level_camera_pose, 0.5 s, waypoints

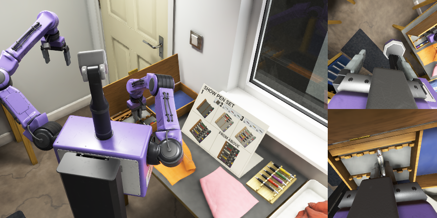R -142 1252 1346, -1 100 0, 77 0 63, 18. L -499 885 1337, 0 100 -1, 98 0 -18, 94. Base. Camera 1309, 0 66 75, 100 0 0
R464813587499600500577500563018 L375721584500600499598500482094 B500500500

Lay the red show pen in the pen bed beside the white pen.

R472798582499600500583501556018 B500500501
